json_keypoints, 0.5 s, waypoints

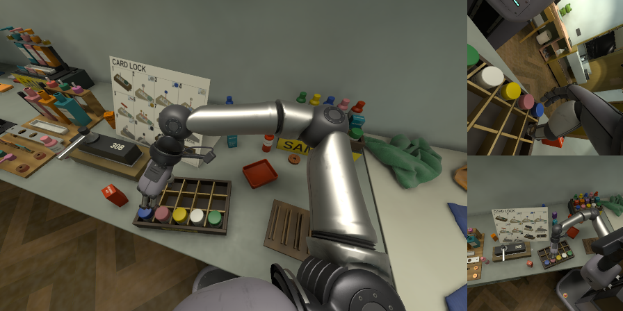R 335 124 111, 15 20 -97, -78 62 0, 47, tips 13 9 105, 20 69 105, 6 69 106, -8 34 55. Base. Head -13 52. Camera 125 -17 493, 60 -14 -78, -22 -98 0
{"arm": {"points": [316.9, 99.8, 227.2, 361.6, 102.8, 111.0, 309.2, 144.7, 111.3], "thumb": [12.5, 9.4, 104.7], "index": [20.2, 69.0, 105.3], "middle": [5.8, 69.1, 105.7], "ring": [-8.1, 33.8, 55.4]}, "base": [0.0, 0.0, 0.000], "head": [-0.220, 0.901]}

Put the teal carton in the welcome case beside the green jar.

{"arm": {"points": [397.4, -28.9, 246.6, 423.8, -53.6, 127.3, 397.5, 8.2, 127.6], "thumb": [12.6, 9.5, 104.7], "index": [20.2, 69.2, 105.3], "middle": [5.7, 68.9, 105.7], "ring": [-8.1, 33.8, 55.5]}, "base": [-0.1, 0.3, 0.000]}
